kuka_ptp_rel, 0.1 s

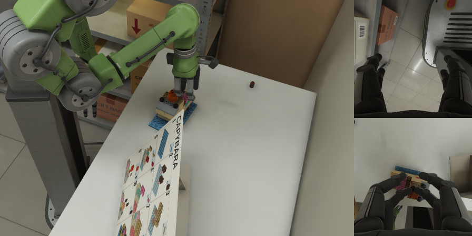R joints -32 -53 68 91 130 125 -85, 322 -78 953, 13 -4 -99, -33 -95 -1, 26, tips 18 -21 147, 18 21 147, -18 10 144, -18 -10 144. L joints -20 -18 -9 34 154 17 -53, -26 261 525, -8 13 -99, 0 -99 -13, 126, tips 18 74 147, 18 -74 147, -18 -74 147, -18 74 147. Torso joints 821. Base. Camera 172 -843 1815, 10 61 -79, 99 -8 6

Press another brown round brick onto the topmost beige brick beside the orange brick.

R: PTP_REL {A1 -0.11, A2 0.20, A3 -0.48, A4 -0.05, A5 0.30, A6 -0.51, A7 0.45}
R: GRIP(26.3)
